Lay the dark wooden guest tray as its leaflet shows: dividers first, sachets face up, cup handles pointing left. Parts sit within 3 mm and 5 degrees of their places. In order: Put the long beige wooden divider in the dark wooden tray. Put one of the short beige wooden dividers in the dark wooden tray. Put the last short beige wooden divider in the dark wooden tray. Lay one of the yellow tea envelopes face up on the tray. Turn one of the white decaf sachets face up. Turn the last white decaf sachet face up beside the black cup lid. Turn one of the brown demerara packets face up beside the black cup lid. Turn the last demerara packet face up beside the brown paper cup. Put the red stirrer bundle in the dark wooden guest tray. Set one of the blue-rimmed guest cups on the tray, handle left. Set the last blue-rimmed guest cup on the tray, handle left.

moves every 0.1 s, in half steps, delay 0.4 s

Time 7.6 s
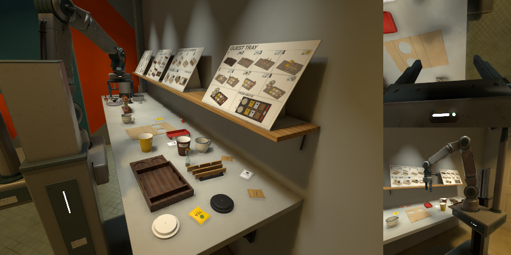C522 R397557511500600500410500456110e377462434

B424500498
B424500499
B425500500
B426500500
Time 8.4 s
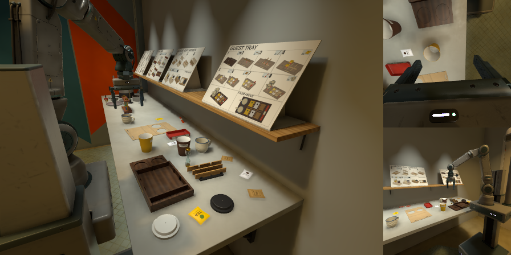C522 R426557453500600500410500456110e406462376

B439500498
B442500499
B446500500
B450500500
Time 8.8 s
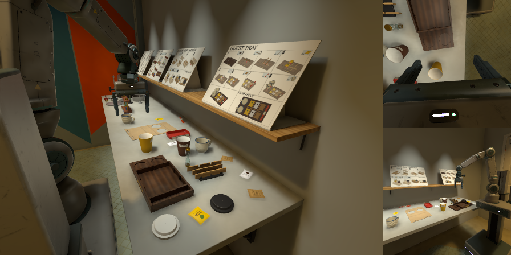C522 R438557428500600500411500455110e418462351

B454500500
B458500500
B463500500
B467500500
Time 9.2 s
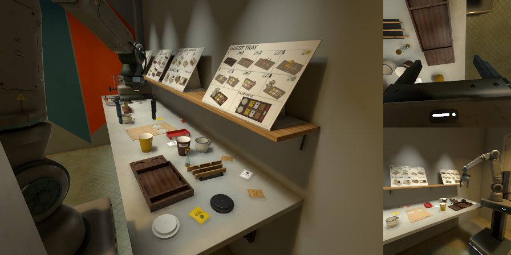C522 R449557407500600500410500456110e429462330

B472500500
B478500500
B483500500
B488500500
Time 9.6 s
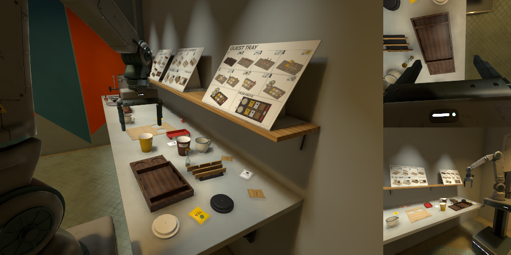C522 R456557392500600500410500456110e436462315

B493500501
hold
hold
hold
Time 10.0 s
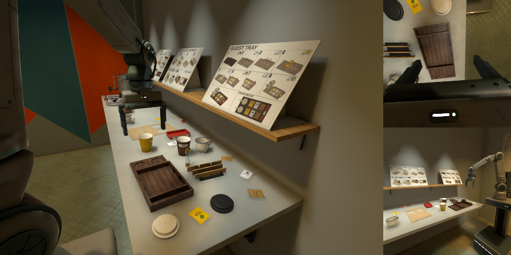C522 R460557385500600500410500456110e439462308

hold
B500500500
R500506500e500506500
R500518500e500518500
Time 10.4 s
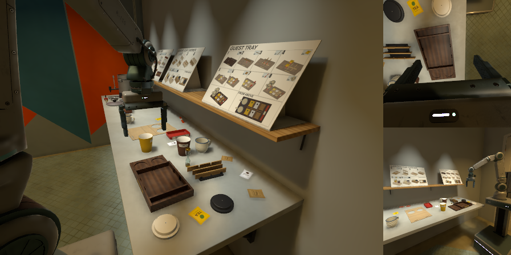C522 R460557385500600500410500456110e440462308

R500532500e500534500
R500544500e500542500
R500554500e501544504
R500552500e501542504
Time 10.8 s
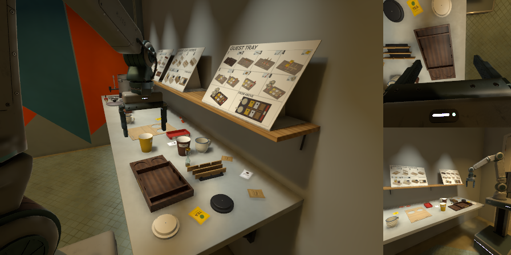C522 R460559385500600500410500456110e440463308

R500546500e502542502
R500542500e500542500
R500540500e500542500
R500540500e500542500
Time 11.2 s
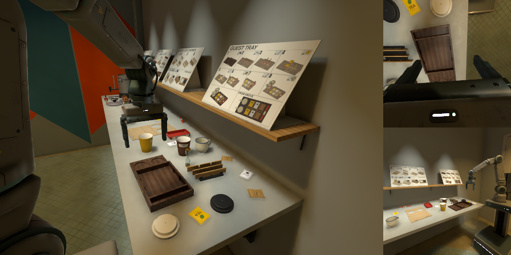C522 R460570385500600500410500456110e440472309

R500540500e500542498
R500540500e500542498
R500540500e498542498
R500542500e498542500
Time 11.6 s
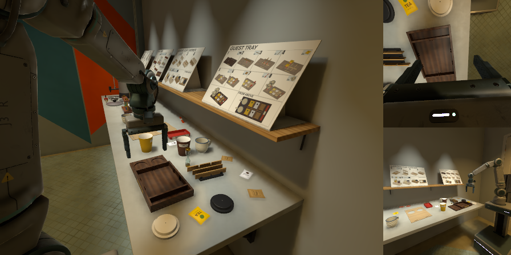C522 R460579385500600500410500456110e440481309

R500540500e500542500
R500530500e499540496
R500516500e497528493
hold
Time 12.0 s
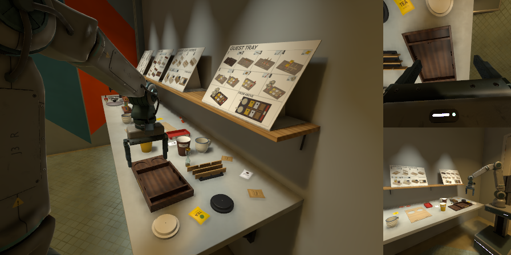C522 R460587385500600500410500456110e440490309

hold
hold
hold
R502498500500500500460
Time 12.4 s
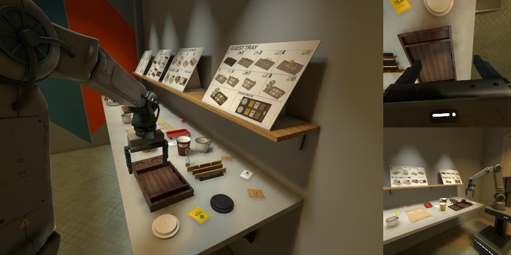C522 R460591385500600500410500456110e440496308

R509482506498498500460
R520468512496494499460
R549476530493484497460
R579496546489476492460
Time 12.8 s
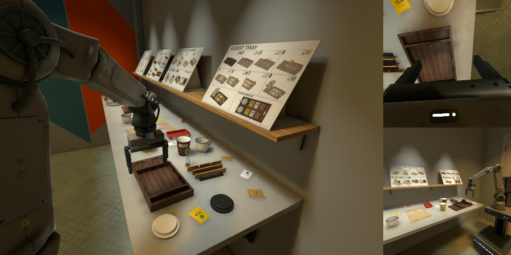C522 R460591385500600500410500456107e440496308

R598528552486474489482
R599550548484472489500
R597564547484468487500
R592566550486462487500
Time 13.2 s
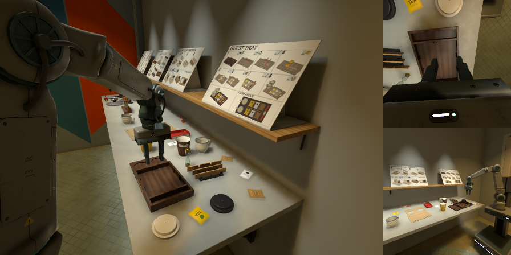C522 R470587390504600495416500447029e444498315

R585560557490454486500
R580552562492448486500
R572542569493444484500
R566532572495440485500
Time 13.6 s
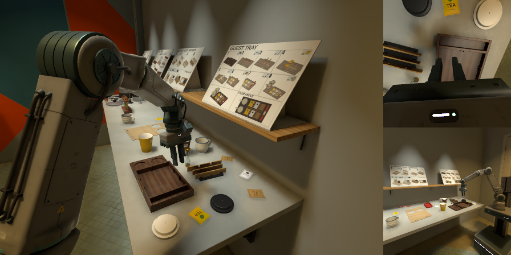C522 R490599401514598485430499428020e454507333

R559524577498436487500
R554516578500434488500
R548514577502434488500
R545512574502436490500
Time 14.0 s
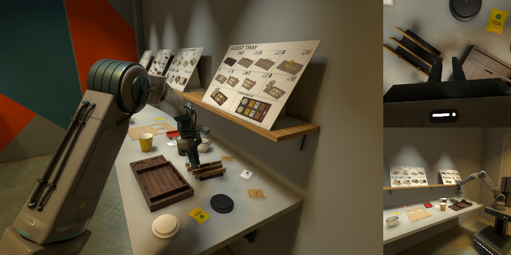C522 R506608415529595488464499407020e461517346

R536512566502442490500e535528511
R530514555503452493500e531524506
R519518538505466495500
R512518525503480496500
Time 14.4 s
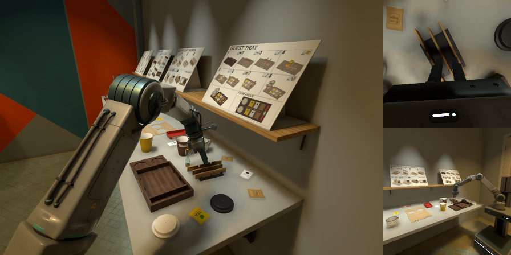C522 R517611430538592503510499400020e467524351

R504512513502490498500
hold
hold
R498500500500500500500
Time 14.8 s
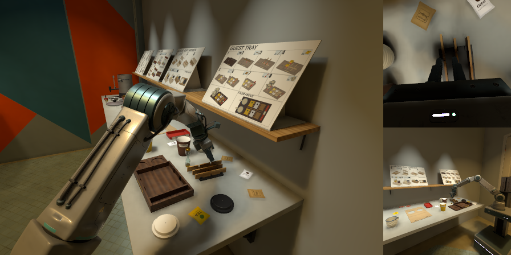C522 R522615439540591514535499406020e472529353

R498504500
R494520501
R490536500500498502500
R492542500
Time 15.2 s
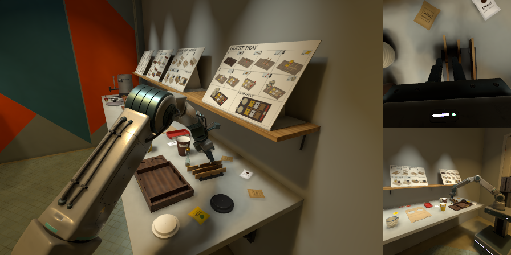C522 R522615439540591516536500407020e473529353

R498536500
R500522500
R500508500
hold
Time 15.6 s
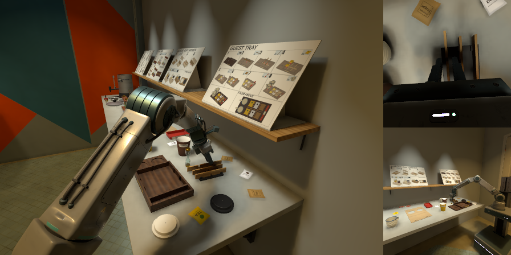C522 R520621439539591516537500407020e473531355

hold
R500500500500500500480
hold
hold
hold
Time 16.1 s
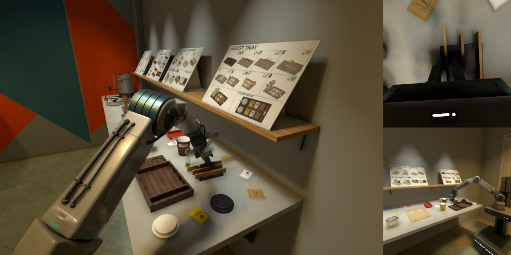C522 R520624439539591516537500407020e473532356

R500496500
R500484500
R500468500
R498460500
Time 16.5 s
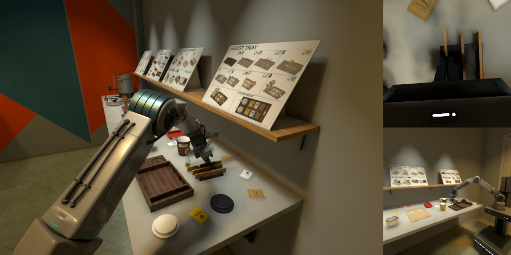C522 R520624439539591516537500407004e473532356

R494458497500502500500
R482462486498510500500
R464464475500518500500
R439466456500532500500
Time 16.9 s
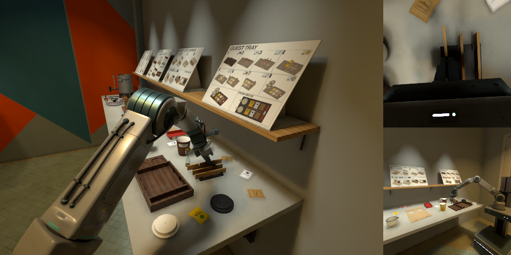C522 R520620439539591516537500407004e472530354

R422468440498542500500
R407472431498550500500
R402476428498554502500
R400478428498558502500
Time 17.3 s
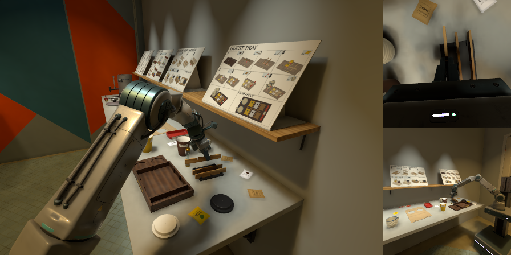C522 R515612436540591512528501404004e466523351

R402482430498560502500
R409488435498564502500
R415494445500570502500
R430508460500574502500e486504511
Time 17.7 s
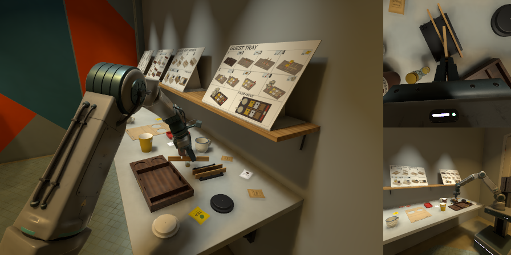C522 R496606421542591497492501400004e453514345

R444518473499574504500
R457530481499568504500
R464538485500556502500
R478540490500536500500
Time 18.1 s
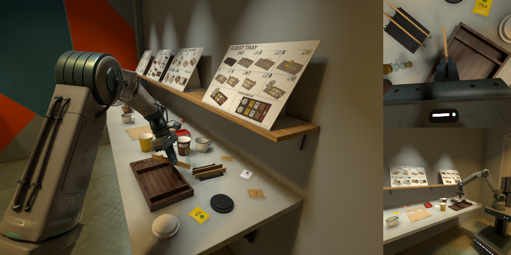C522 R477604409535591480447501415004e445511344

R489538492500518500500
R494522497
R498508500
hold
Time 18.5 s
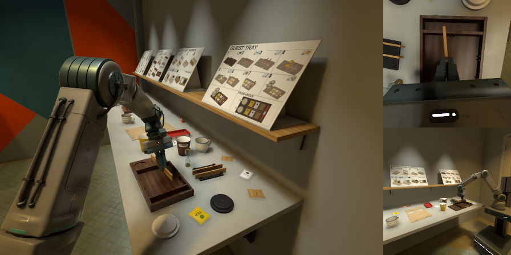C522 R468610405522592467415501447004e445515349

hold
R511502488502500502500
R517504475
R514502478
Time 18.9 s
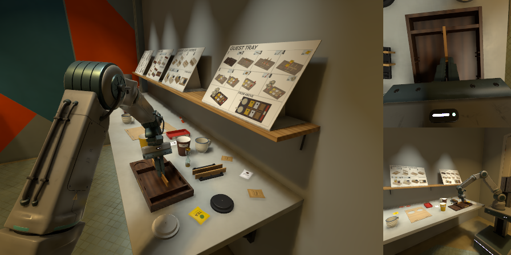C522 R467614404520592466413501451004e445515350

hold
hold
R493500515
R487500526
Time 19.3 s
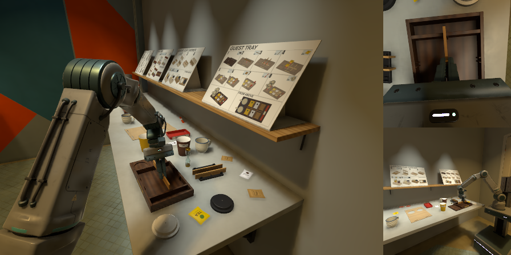C522 R470615401519592467413500451004e446514348

R488502522
hold
hold
hold
